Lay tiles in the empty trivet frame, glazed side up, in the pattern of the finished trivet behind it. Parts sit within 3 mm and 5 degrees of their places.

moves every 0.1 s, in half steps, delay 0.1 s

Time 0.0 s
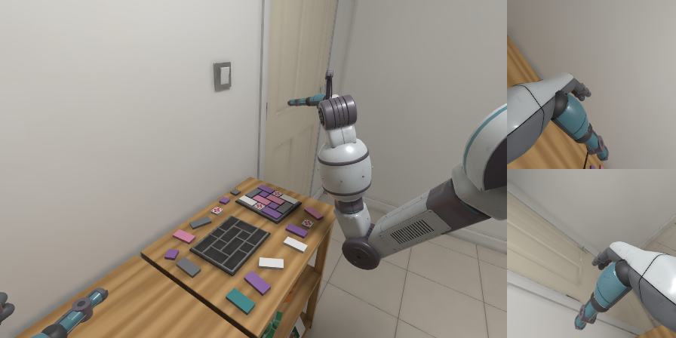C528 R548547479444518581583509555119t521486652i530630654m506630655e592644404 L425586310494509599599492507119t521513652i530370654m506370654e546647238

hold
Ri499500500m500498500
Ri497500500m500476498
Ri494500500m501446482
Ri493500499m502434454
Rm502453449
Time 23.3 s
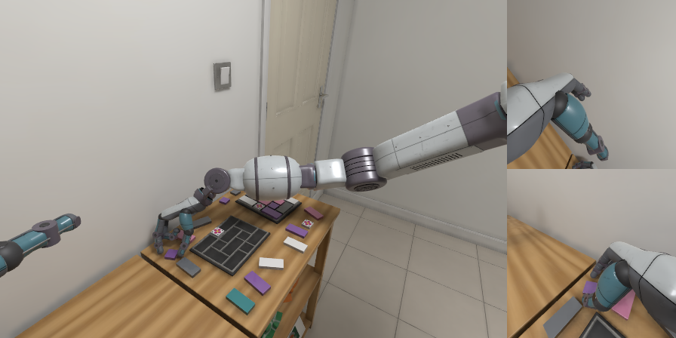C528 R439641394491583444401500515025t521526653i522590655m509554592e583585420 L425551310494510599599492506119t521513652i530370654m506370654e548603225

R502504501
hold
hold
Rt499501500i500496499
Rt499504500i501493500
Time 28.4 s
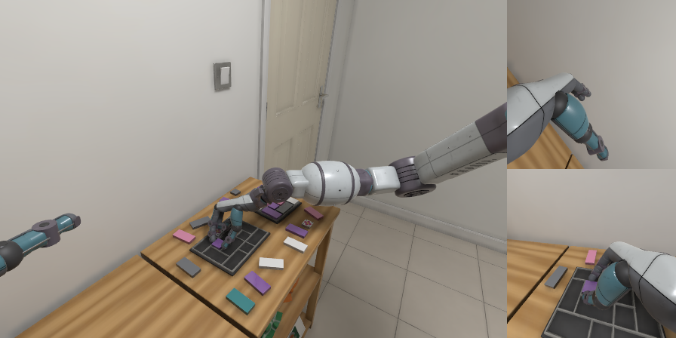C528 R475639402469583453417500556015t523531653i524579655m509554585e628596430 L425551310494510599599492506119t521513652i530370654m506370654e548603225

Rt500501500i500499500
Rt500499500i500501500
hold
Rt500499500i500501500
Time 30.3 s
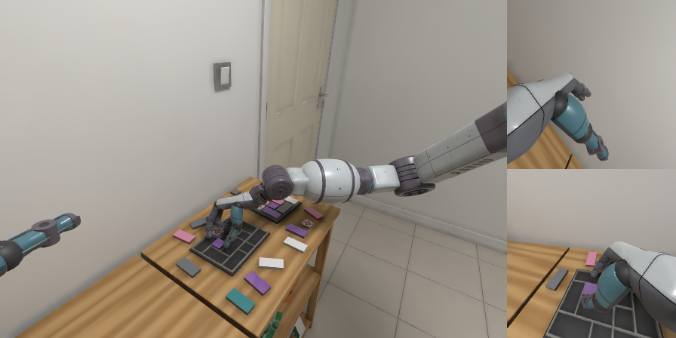C528 R474636402469583454417500556032t522522653i522595654m509554593e628595430 L425551310494510599599492506119t521513652i530370654m506370654e548603225

R473470470500502500500t500488500i500511500e468502489
R461484459500504500500t500490500i500509500
R457496451500504500500i500506500
R455504450501504498500
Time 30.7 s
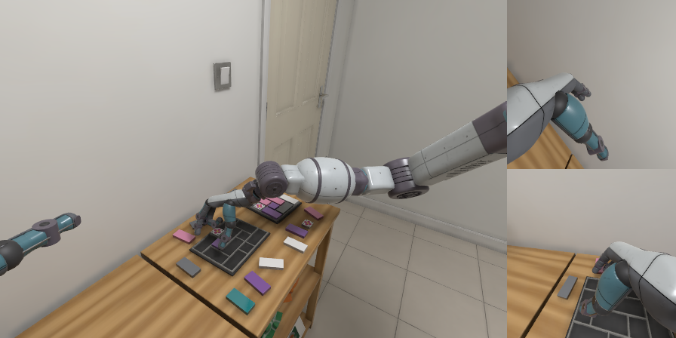C528 R468630395468583454418500557052t521508653i521607655m509554593e622596428 L425551310494510599599492507119t521513652i530370654m506370654e548603225

R454508448501504498500
R455510450500504500500
R462516460502504501500
R474522471
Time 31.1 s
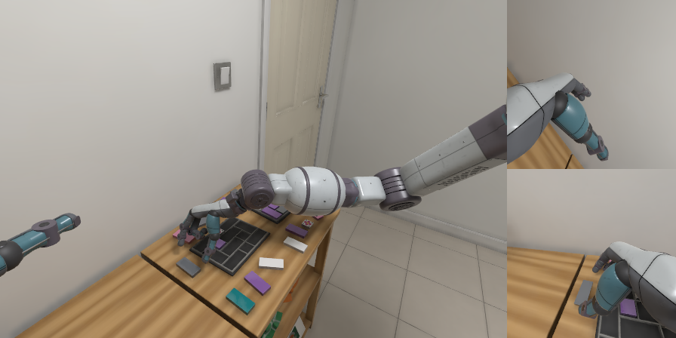C528 R457633384467583455420500559054t521507653i522609655m509554593e610601416 L425551309494510599599492507119t521513652i530370654m506370654e548603225

R486514485500502500500
R495504496500502500500
hold
hold
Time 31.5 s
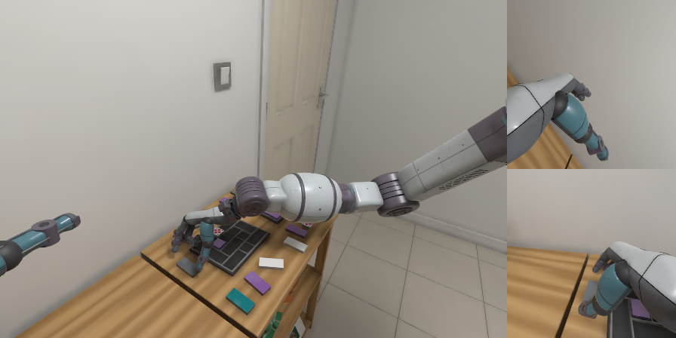C528 R455635382467583456420500560054t521507653i522609655m509554593e608602413 L425551310494510599599492506119t521513652i530370654m506370654e548603225

hold
R500520500
R501538498e506506495
R501538498e506506495
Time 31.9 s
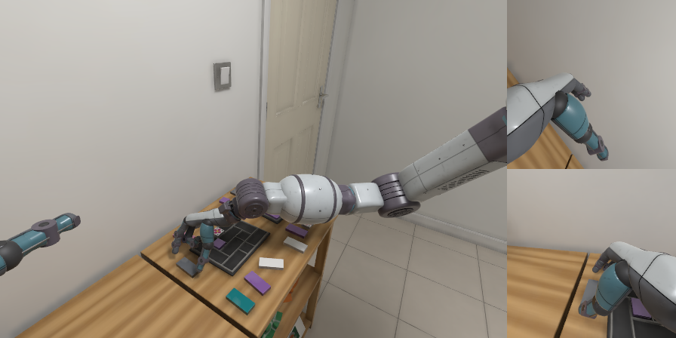C528 R455638382467583456420500560054t521507653i522609655m509554593e608602413 L425551309494510599599492506119t521513652i530370654m506370654e548603225

R502522501e505504496
R500510500e502502497
Re503500500
hold
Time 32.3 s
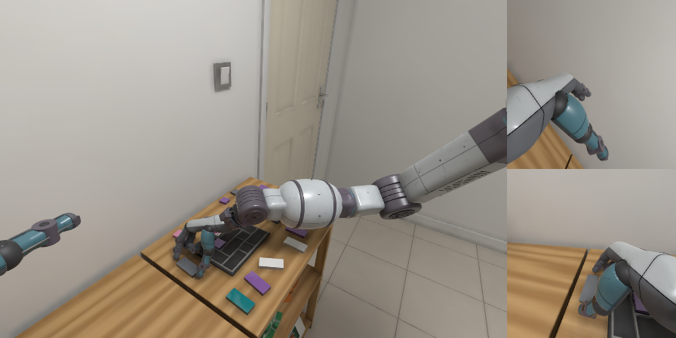C528 R455642382467583456420500560054t522507653i522609655m509554593e609603412 L425551310494510599599492506119t521513652i530370654m506370654e548603225

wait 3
Rt500505500i500496500
Rt500506500i500494500
hold
R500502500t499505500i499495500
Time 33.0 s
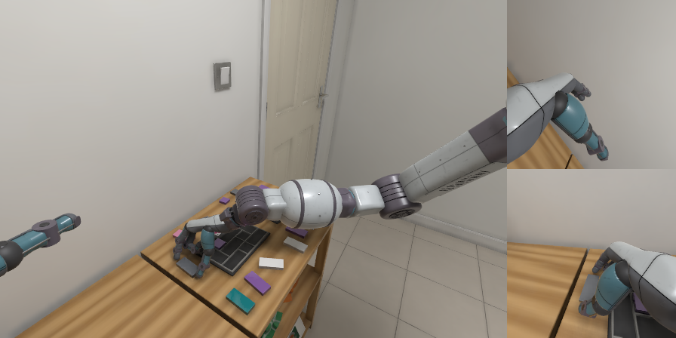C528 R455642382467583456420500560050t522509653i522606654m509554593e609603412 L425551309494510599599492506119t521513652i530370654m506370654e548603225

Ri500495500
Rt499504500i500495500
Rt499504500i500495500
Rt499502500i500498500
Rt499505500i500496500m500500497
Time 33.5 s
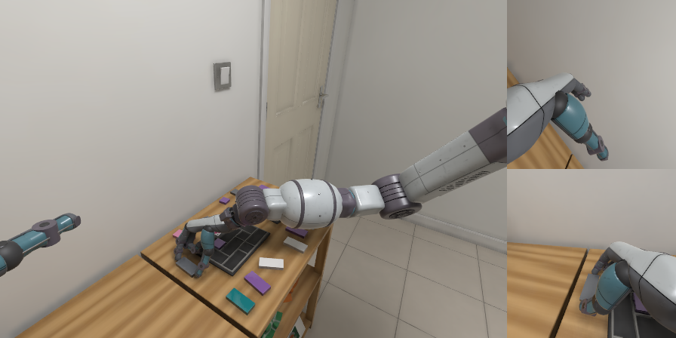C528 R455641382467583456420500560045t522513653i521602655m509554593e609603412 L425551309494510599599492506119t521513652i530370654m506370654e548603225

Rm500499496
Ri500495500
Rm500500496
hold
Rt500505500m500500496
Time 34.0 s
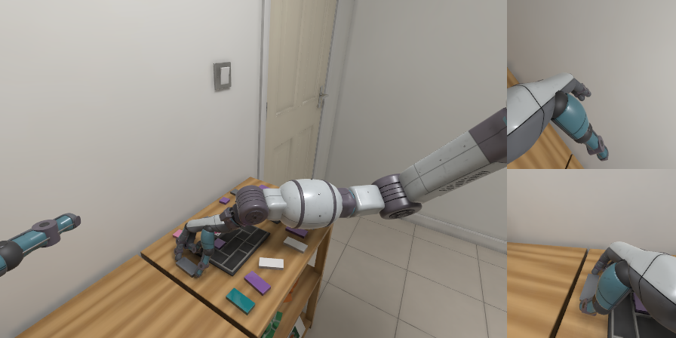C528 R455641382467583456420500560044t522513653i521601655m509553588e609603412 L425551309494510599599492506119t521513652i530370654m506370654e548603225

hold
R500498500m500501497
R500488500
R516474509
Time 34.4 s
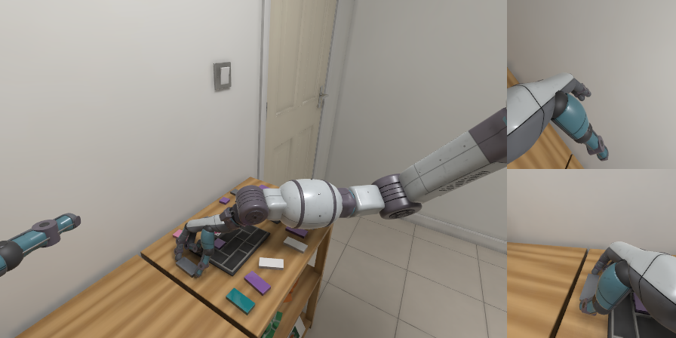C528 R456641382467583456420500560044t522513653i521601655m509554583e609603412 L425551309494510599599492506119t521513652i530370654m506370654e548603225

R544460525500496500500
R570464539500492500500
R586478551499490502500e580472574
R572494543500492500500
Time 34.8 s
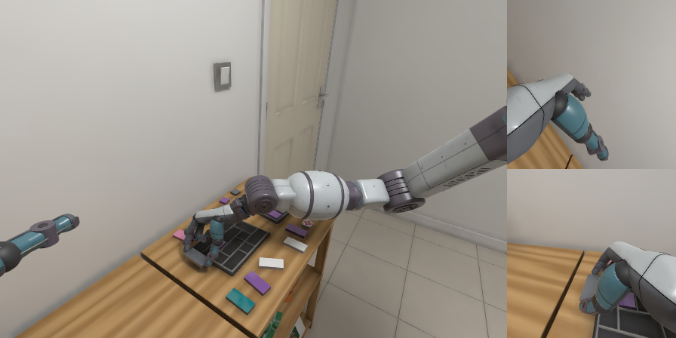C528 R464635386468584456419500558044t522513653i521601655m509555583e616601419 L425551309494510599599492506119t521513652i530370654m506370654e548603225

R536498522
hold
hold
R498502499
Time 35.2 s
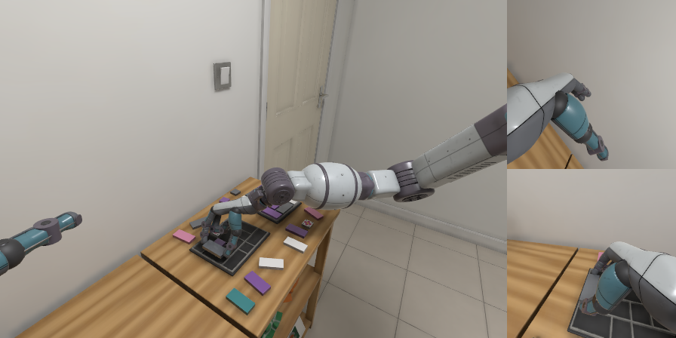C528 R474634391469583455417499556044t522513653i521601655m509555583e626598427 L425551310494510599599492507119t521513652i530370654m506370654e548603225

hold
hold
hold
hold
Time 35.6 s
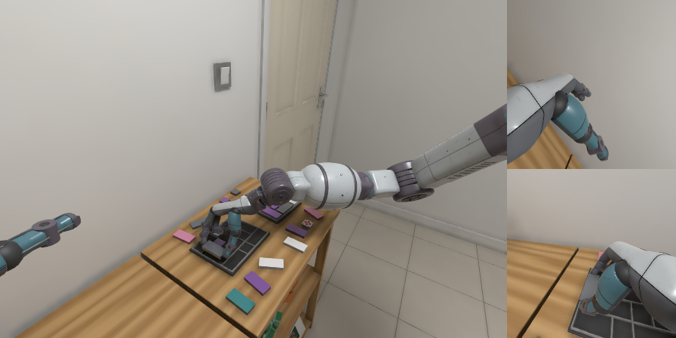C528 R474634391469584454417500555044t522513653i521601655m509555583e625598427 L425551310494510599599492506119t521513652i530370654m506370654e548603225

R500510500
R503518500
R503522500
R502518501
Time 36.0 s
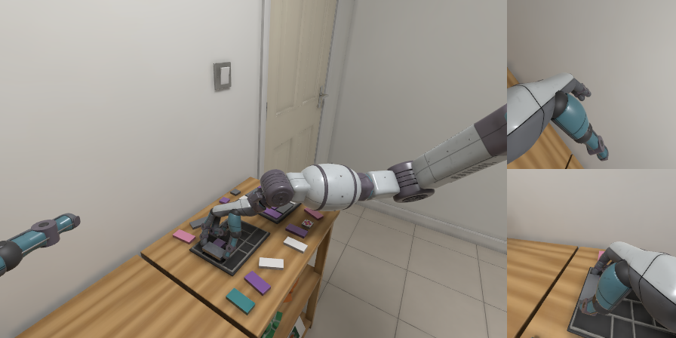C528 R474636391469584454417500555044t522513653i521601655m509555583e626598426 L425551309494510599599492506119t521513652i530370654m506370654e548603225

R500512500
R500506500
hold
R500502500
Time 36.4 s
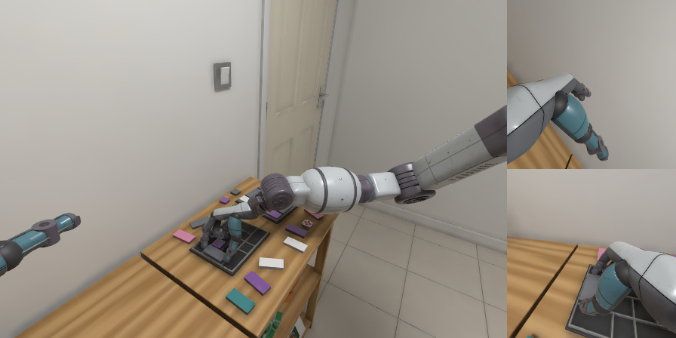C528 R474639391469583454417500555044t522513653i521601655m509555583e626599425 L425551309494510599599492506119t521513652i530370654m506370654e548603225

hold
hold
Rt500504500i501496500
R500500500t500501500i500499500
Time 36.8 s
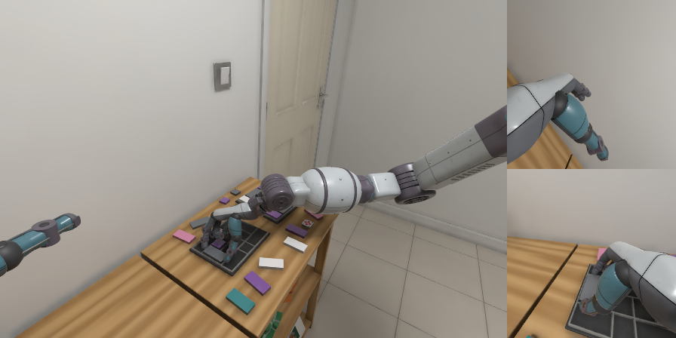C528 R474639391469584454417500555044t522513653i521601655m509555583e626599425 L425551310494510599599492506119t521513652i530370654m506370654e548603225

Rt500499500i500501500
hold
Rt500499500i500501500
Rt500499500i500501500
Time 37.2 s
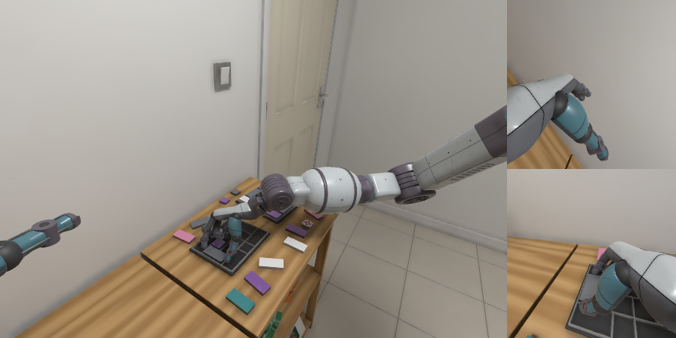C528 R474639391469584454417500555047t522512654i521603655m509555583e626599425 L425551310494510599599492506119t521513652i530370654m506370654e548603225

Rt500496500i500503500
Ri500503500
Rt500498500i500503500m500500503
Ri500502500m500499506
Rm500500507
Rm500500506
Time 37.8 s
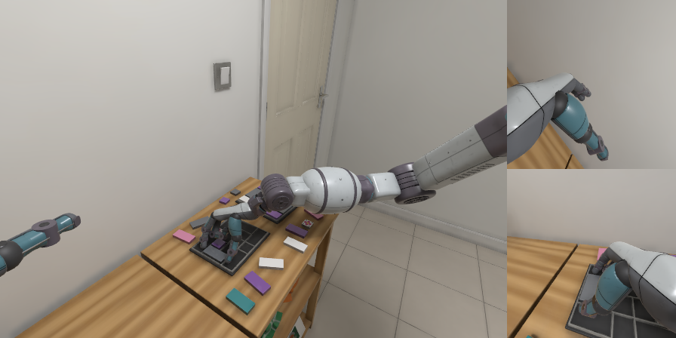C528 R474639391469584454417500555051t522509654i521606655m509554586e626599425 L425551310494510599599492506119t521513652i530370654m506370654e548603225

hold
Rm500500502
hold
R500498500
R500490500
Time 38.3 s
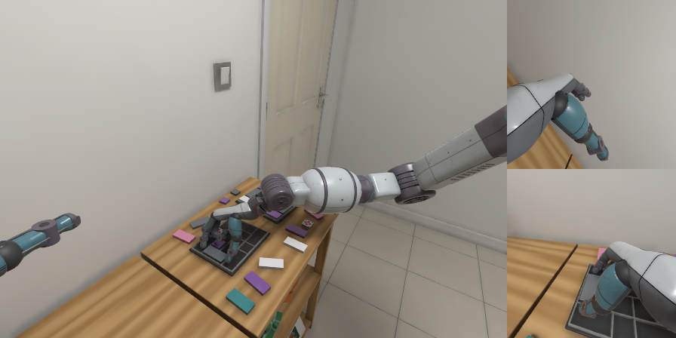C528 R474639391469584454417500555051t522509654i521606655m509554592e626599425 L425551310494510599599492506119t521513652i530370654m506370654e548603225

R500478500
R500460500
R500450500
R500452500
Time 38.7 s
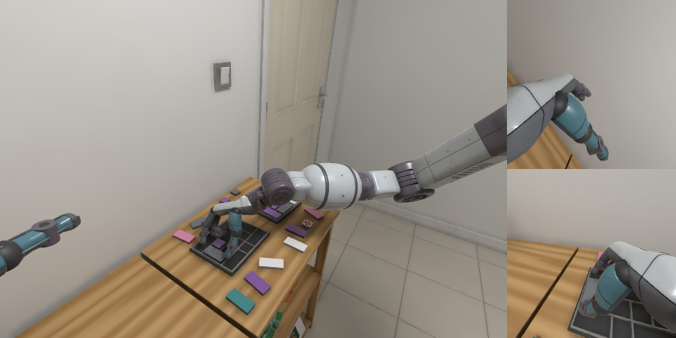C528 R474631391469584454417500556051t522509654i521606655m509554592e626598427 L425551310494510599599492506119t521513652i530370654m506370654e548603225

R500464500
R500480500
hold
R499500502
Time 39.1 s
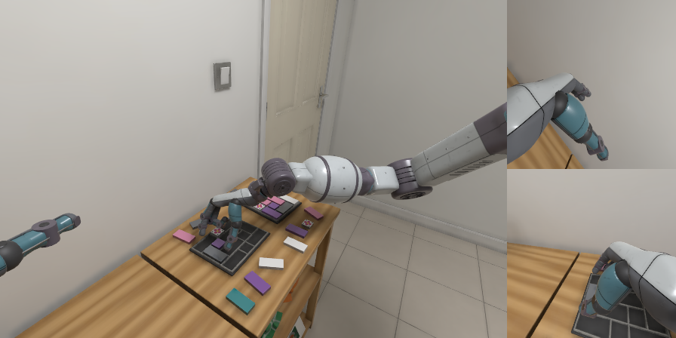C528 R474626391469584454417500556051t522509654i521606655m509554592e625597428 L425551309494510599599492506119t521513652i530370654m506370654e548603225

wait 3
Ri500502500
Rt500495501i500507501
Rt499487500i500515500
Rt500481499i501518499
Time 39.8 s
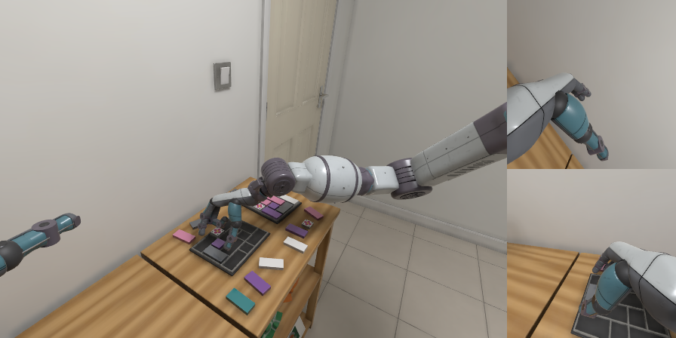C528 R474626391469584454417500555054t522508654i521609655m509554592e625596428 L425551310494510599599492506119t521513652i530370654m506370654e548603225

Rt500483498i501514498
hold
Ri500503499
hold
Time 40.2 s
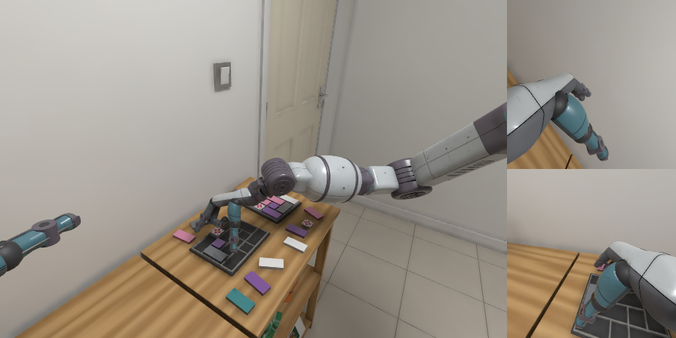C528 R474626391469584454417500555083t521487652i522628653m509554592e625596428 L425551310494510599599492506119t521513652i530370654m506370654e548603225

hold
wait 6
R501500498t500503501i500499500
R504502495500494500500t500509501i500496501
R508504493501486498500t500511501i499494501e499478524
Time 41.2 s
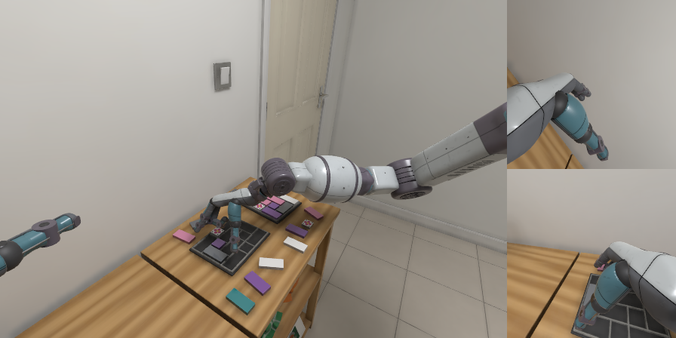C528 R474626391470584454417500555081t521488652i522625654m509554592e625596429 L425551310494510599599492506119t521513652i530370654m506370654e548603225

R513506489503476500500t500512501i499494500
R518506486503470500500t500511500i500494499
R523510482504468498500t500511500i500496498
R524508481504466498500t500511500i500498498
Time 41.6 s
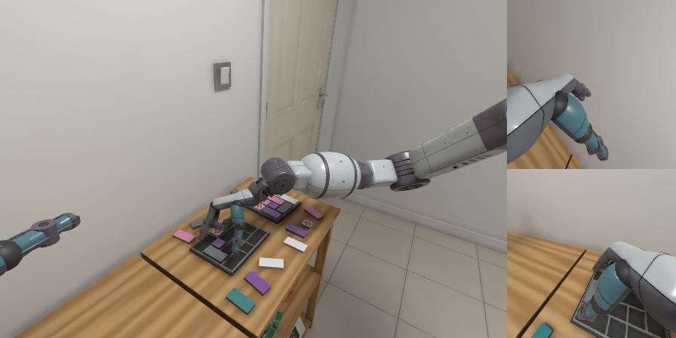C528 R477628389477585452409499542062t521501654i521614657m509554592e625591434 L425551310494510599599492506119t521513652i530370654m506370654e548603225

R523510479504466498500t500509496i500497499
R523510482503466500500t501510489i500494499
R524510478503466500500t502510485i500491496
R523508479503466500500t502506487i501490490
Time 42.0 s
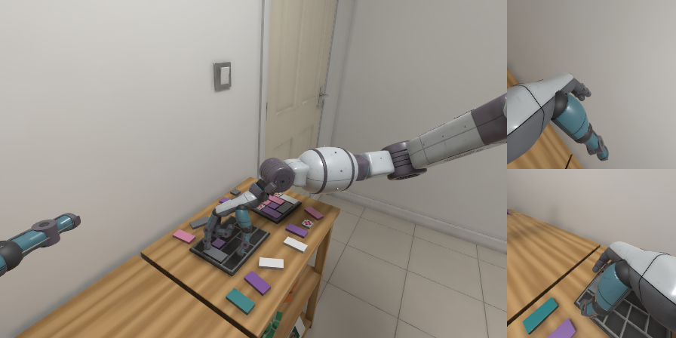C528 R482630385490587451402500518045t522515649i522608655m509554592e624585440 L425551309494510599599492507119t521513652i530370654m506370654e548603225

R524508478504466498500t501505490i502490486
R524508481504468498500t501505494i503491485
R525508479504468501500t500505497i500499500
R523506479504466501500t500505498i499502506m500500498
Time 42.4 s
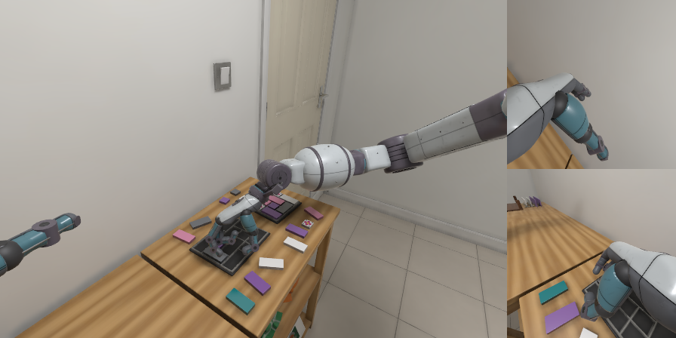C528 R489632380504588453400500491028t524525634i524593638m509554592e621580444 L425551310494510599599492507119t521513652i530370654m506370654e548603225

R523506479503466500500t499500500i501498496m500500501
R523504479503468500500t500499500i501497492
R525506479504468501500i501498493
R525506479503468502500t501500500i500502500
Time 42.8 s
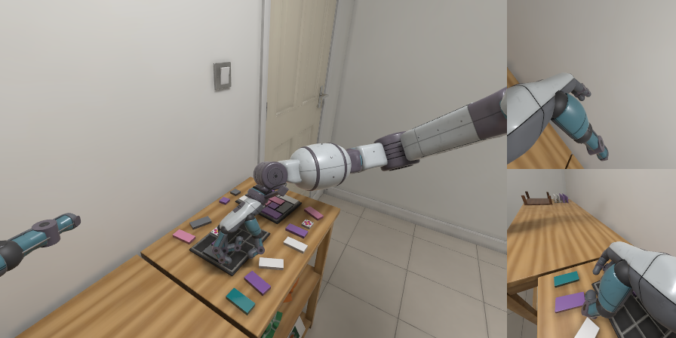C528 R494633376514590458405500470025t524527633i524592637m509554593e618579444 L425551310494510599599492507119t521513652i530370654m506370654e548603225

R524506478503468502500t500503500i500499501m500500498
R524508478504466501500t500499500i500499499m499500500
R523508479504466501500t500501500i500499500
R523510479503468502500t500502500i500498500m500500498
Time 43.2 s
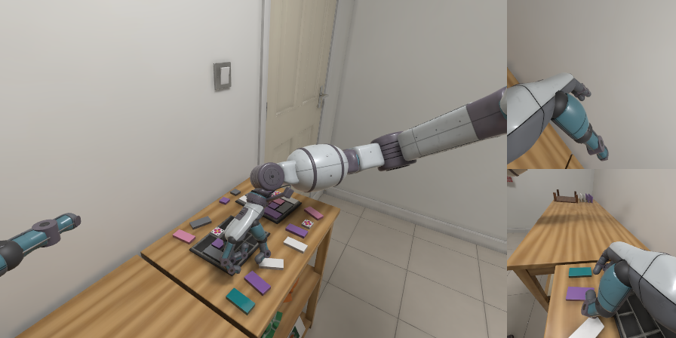C528 R500635371522591466417500445025t524527633i524591636m508554592e614579442 L425551310494510599599492507119t521513652i530370654m506370654e548603225

R519516484503472502500t500499500i500499499m500500501
R514520488502478501500m500500501
R506514492501486498500i500500499
hold
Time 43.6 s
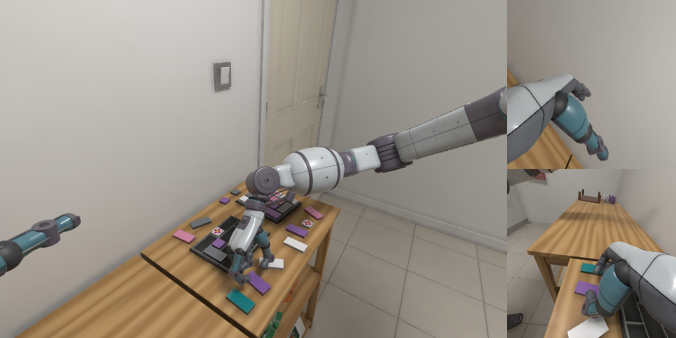C528 R504638368526592472428500431024t524527633i525590635m508554593e612580441 L425551309494510599599492506119t521513652i530370654m506370654e548603225

R499500502500500500500
hold
hold
hold
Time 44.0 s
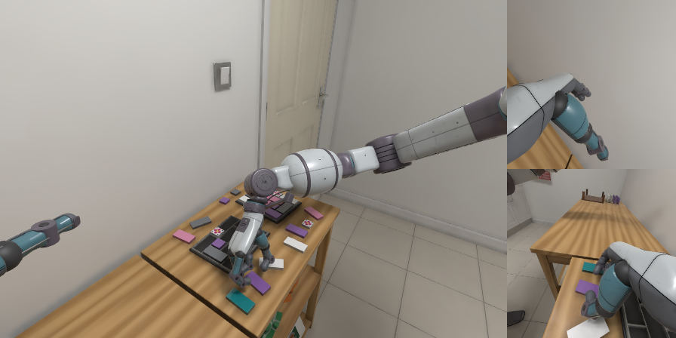C528 R504639368528592473429500429025t524526633i525590635m508554593e611580440 L425551310494510599599492506119t521513652i530370654m506370654e548603225

hold
R502516501t500502500i500499500
R503530502t500505500i500495500
R503532500
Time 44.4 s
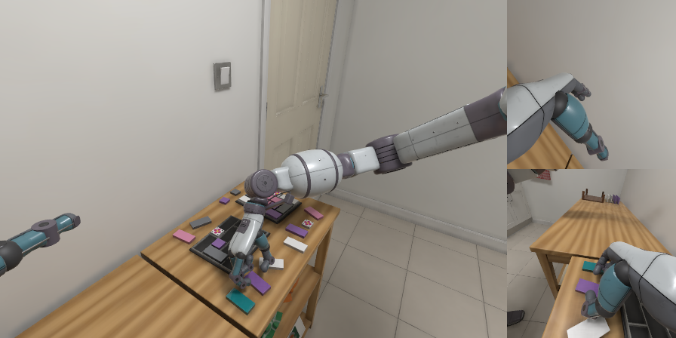C528 R504642368528592473429500429023t524528633i525589635m508554593e611581440 L425551309494510599599492506119t521513652i530370654m506370654e548603225

R500520500i500495500e498500499
R500510500t500502500i500495500e498496503
Ri500495500e499498502
Rt500502500i501495500
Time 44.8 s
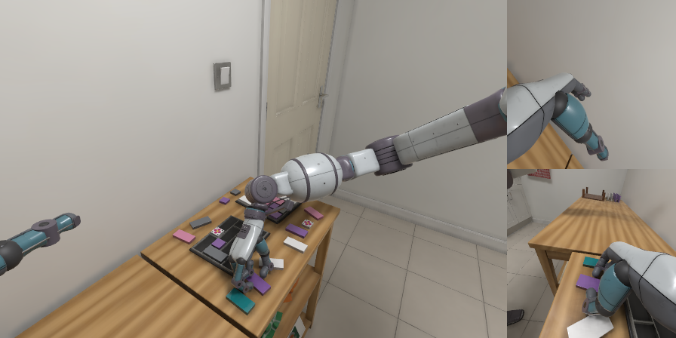C528 R505645368528592473429500429016t524532633i526582635m508554593e611581439 L425551310494510599599492506119t521513652i530370654m506370654e548603225

Rt500503500i501495500
Rt500503500i501495500
Rt500500499i500499499
R500500500t500502498i500497498m500500497
R500492500t500505498i500495498m500499496
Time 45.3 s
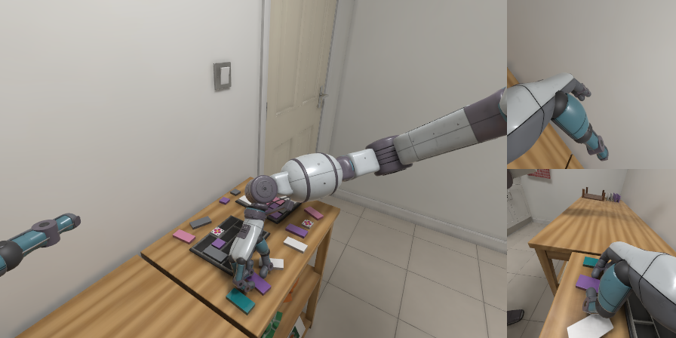C528 R504645368528592473429500429014t524533633i526580635m508554593e611581439 L425551309494510599599492506119t521513652i530370654m506370654e548603225

R499480502500502500500i501495498
R500466507500510500500t500506498i501493497m500500496
R501460516500518500500i501493497m501500496
R503464527500528500500m501500496
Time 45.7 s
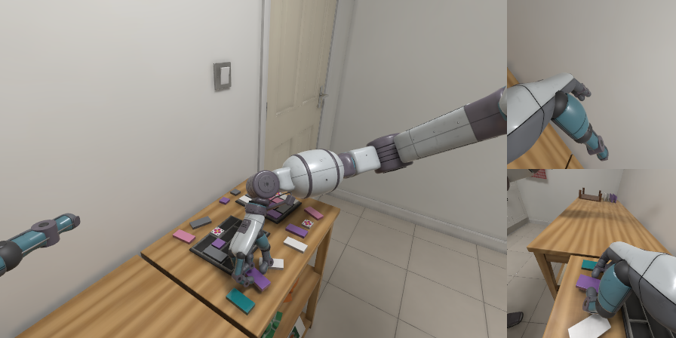C528 R504640369526592472426501433013t524533634i526580636m508554588e612580441 L425551309494510599599492506119t521513652i530370654m506370654e548603225

R503474537500536500500m500500496
R502482544500538500500
R501486546500538500500m500500496
R500490544500540500500
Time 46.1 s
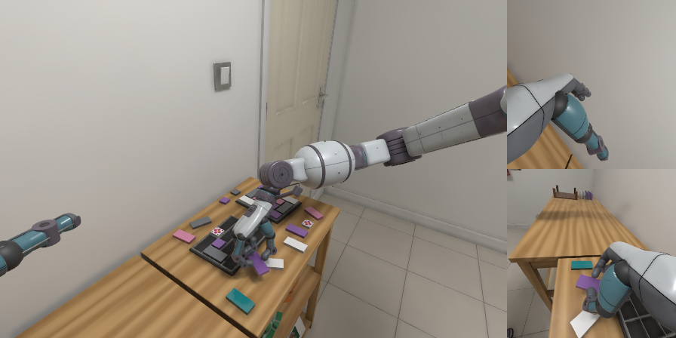C528 R504634377518592466411501454013t524533634i526580636m509554583e621576447 L425551310494510599599492506119t521513652i530370654m506370654e548603225

R501494543500540500500m500501497
R501496546499540502500
R501498546499538502500
R502500544500538500500m500501499
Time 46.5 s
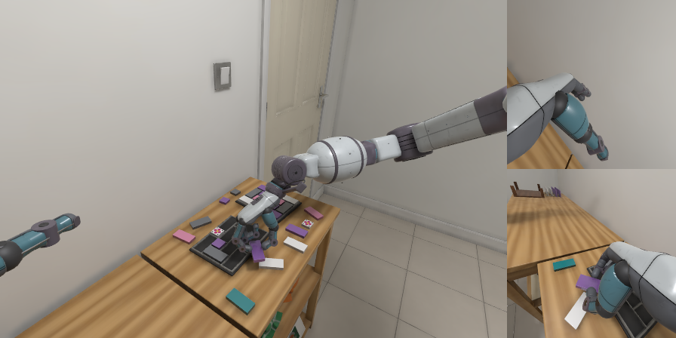C528 R504633388505592462401500486013t524533634i526580636m509555580e634574451 L425551309494510599599492506119t521513652i530370654m506370654e548603225

R502502544501540498500
R501500543500540500500
R501502543502540501500
R502502544502540501500
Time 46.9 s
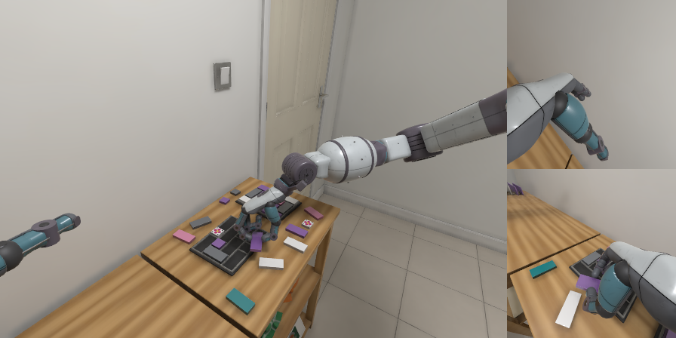C528 R504633396496592461401501512014t524533634i526580636m509556579e640574451 L425551309494510599599492506119t521513652i530370654m506370654e548603225

R502504544500540500500
R502508544501538498500e526520485
R501512543503538500500e520526480
R500520534503536500500e517532473
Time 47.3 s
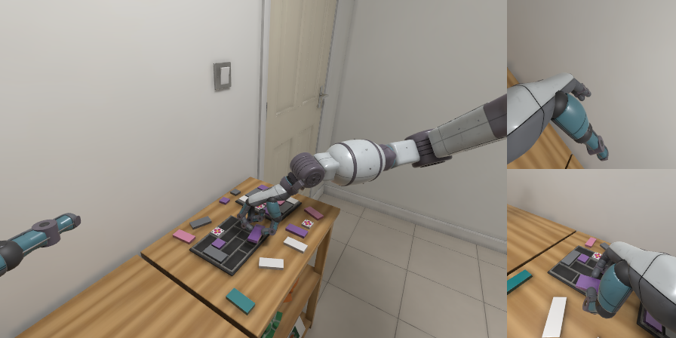C528 R504634406485592464408501540014t524533634i526580636m509556579e647578448 L425551309494510599599492506119t521513652i530370654m506370654e548603225

R501524523500530500500e514534471
R501514513502516501500
hold
hold
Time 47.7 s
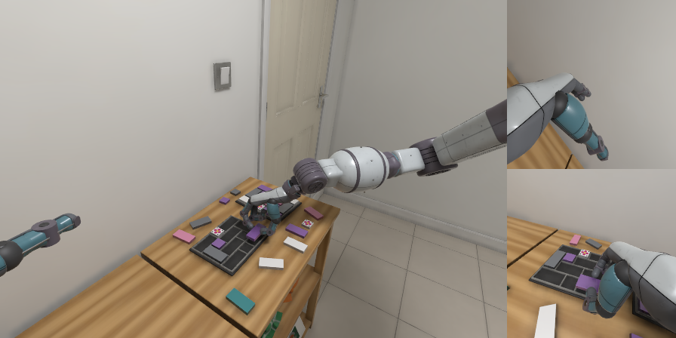C528 R504637410478592468417500555014t524533634i526580636m509556579e650583443 L425551309494510599599492506119t521513652i530370654m506370654e548603225

R498502499501500498500
hold
R501500498
hold
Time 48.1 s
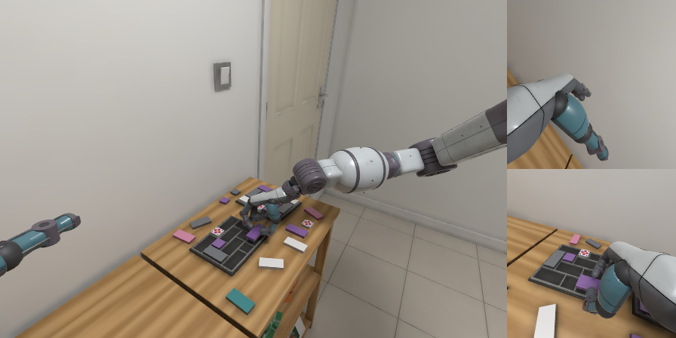C528 R504638410479593468417500555014t524533634i526580636m509556579e650584443 L425551310494510599599492506119t521513652i530370654m506370654e548603225

hold
hold
R499508502
R500516503
R502520501500498500500
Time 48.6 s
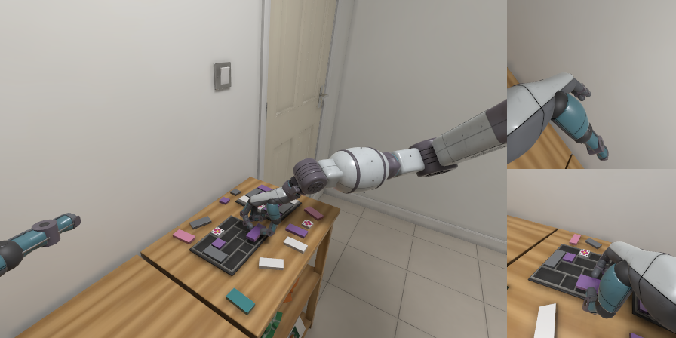C528 R504639411479593468417500555014t524533634i526580636m509556579e650584443 L425551309494510599599492506119t521513652i530370654m506370654e548603225

R500518500
R501514498
R501508498
hold
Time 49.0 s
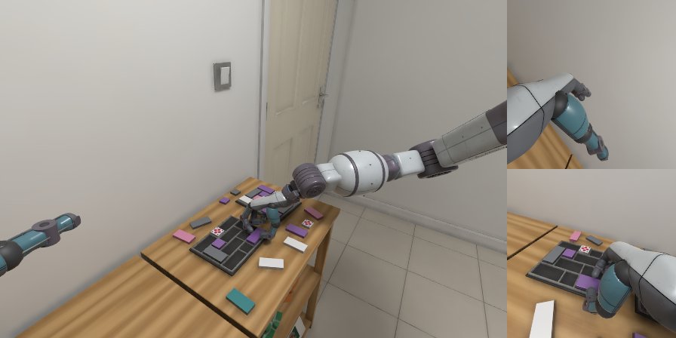C528 R504642411479593468416500555014t524533634i526580636m509556579e650585442 L425551310494510599599492506119t521513652i530370654m506370654e548603225

hold
Rt500504498i501495498
Rt500501499i500498499
Rt500499500i500501500
hold
Rt500498500i500501500
Rt500497500i499505500m500499505
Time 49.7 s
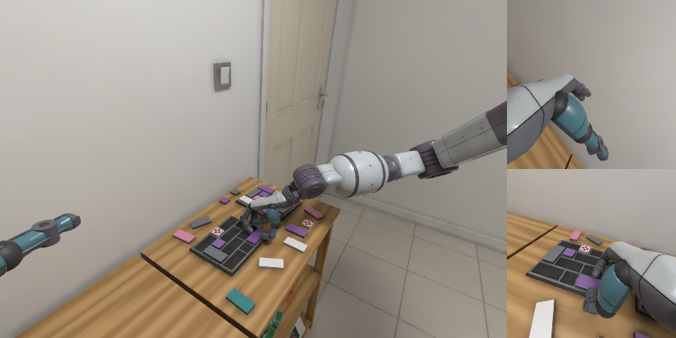C528 R504642410479593468416500555015t524533634i526581636m509556579e650585442 L425551309494510599599492506119t521513652i530370654m506370654e548603225

Rt500498500m500498509
Rm500498509
Rt500501500m500500507
Rm500501505
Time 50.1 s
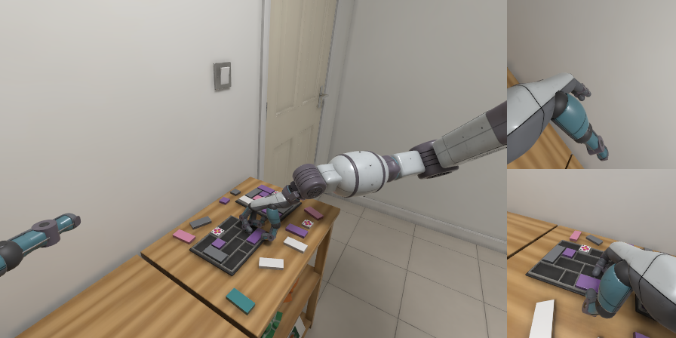C528 R504642410479593468416500555018t524530634i525586636m509553588e650585442 L425551310494510599599492506119t521513652i530370654m506370654e548603225

hold
Rm500500502
hold
Rt500498500i500501500m500500501
R500490500t500495500i499504500
R500478500500502500500
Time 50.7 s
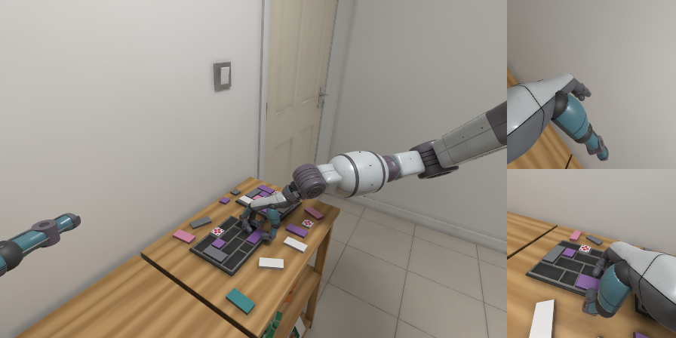C528 R504642410479593468416500555018t524531634i525586636m509554593e650585442 L425551310494510599599492506119t521513652i530370654m506370654e548603225

R502466497499508502500
R506464489496516502500
R510476480496524502500i500501499
R512490474496532502500
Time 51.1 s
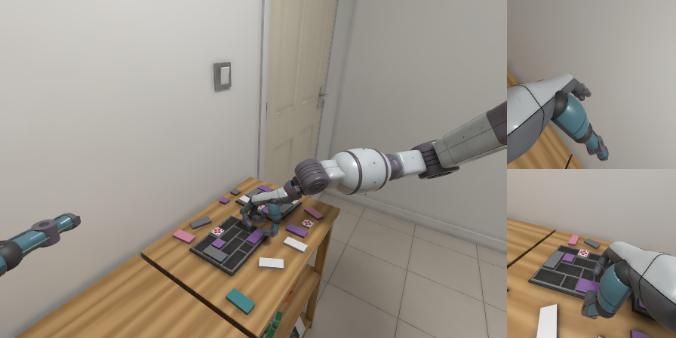C528 R505636410476592468420500560025t524527634i525590636m509554593e651585441 L425551310494510599599492506119t521513652i530370654m506370654e548603225

R513500469498534503500
R513502469498534503500e508554442
R514502468496536505500e506552438
R514502468496536505500
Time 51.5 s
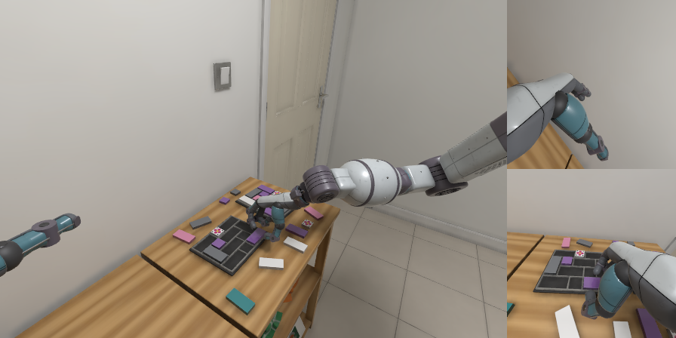C528 R507635404467590472436500577025t524527634i525590635m509554593e654596430 L425551309494510599599492506119t521513652i530370654m506370654e548603225

R512500467499536504500
R515502466499536504500
R513504465499534504500
R512504467499534504500e493542422
